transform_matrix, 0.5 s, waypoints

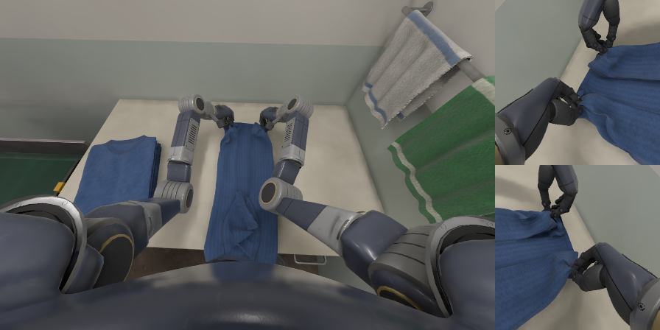R 632 -57 866, 8 2 -100, 76 65 8, 0, tips 16 43 122, 22 58 126, 4 58 125, -13 52 122, -28 54 109. L 633 124 867, 8 -2 -100, -77 63 -8, 0, tips 16 -45 122, 20 -59 126, 4 -56 125, -13 -52 122, -28 -54 109. Base. Head 3 60. Camera 101 4 1448, 49 2 -87, 5 -100 0
right matrix: -0.646 0.759 0.081 0.632 0.763 0.646 0.024 -0.057 -0.034 0.078 -0.996 0.866; gripper: 0.000; thumb: 0.016 0.043 0.122; index: 0.022 0.058 0.126; middle: 0.004 0.058 0.125; ring: -0.013 0.052 0.122; little: -0.028 0.054 0.109
left matrix: -0.629 -0.773 0.082 0.633 -0.776 0.630 -0.019 0.124 -0.037 -0.076 -0.996 0.867; gripper: 0.000; thumb: 0.016 -0.045 0.122; index: 0.020 -0.059 0.126; middle: 0.004 -0.056 0.125; ring: -0.013 -0.052 0.122; little: -0.028 -0.054 0.109
base: 0.000 0.000 0.000
head: 0.049 1.050

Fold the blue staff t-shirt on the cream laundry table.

right matrix: -0.635 0.761 0.135 0.595 0.770 0.638 0.024 -0.059 -0.067 0.119 -0.991 0.913; thumb: 0.018 0.065 0.111; index: 0.020 0.042 0.119; middle: 0.004 0.050 0.121
left matrix: -0.626 -0.767 0.137 0.595 -0.777 0.629 -0.025 0.124 -0.067 -0.122 -0.990 0.913; thumb: 0.019 -0.067 0.111; index: 0.020 -0.040 0.119; middle: 0.004 -0.048 0.121; ring: -0.013 -0.051 0.122; little: -0.028 -0.053 0.109
